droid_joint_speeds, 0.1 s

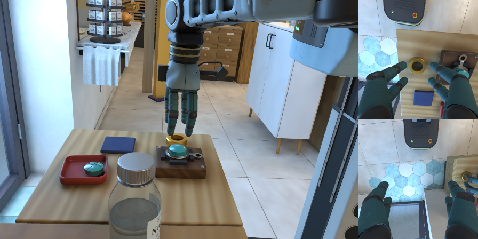R joints 100 26 -86 104 101 -96 -11, 410 -40 183, 0 0 -100, 0 100 0, 112, tips 19 -66 131, 19 66 131, -19 66 131, -19 -66 131. L joints 96 54 -106 115 -91 79 158, 427 195 49, 0 0 -100, -13 99 0, 44, tips 18 30 131, 19 -30 131, -19 -30 131, -19 29 131. Torso joints 709. Base. Camera 441 776 299, -2 -92 -38, -100 -1 8

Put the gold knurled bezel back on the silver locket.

[0.00, 0.00, 0.00, 0.00, 0.00, 0.00, 0.00, 0.00, 0.000, 0.000, 0.000, 0.000, 0.000, 0.000, 0.000, 0.000, 0.000, 0.000, 0.000, 0.000, 0.00, 0.00, 0.00, 0.00, 0.00, 0.00, 0.00, 0.61, 0.000, 0.000, 0.000, 0.000, 0.000, 0.000, 0.000, 0.000, 0.000, 0.000, 0.000, 0.000, 0.000, 0.000, 0.000, 0.00]
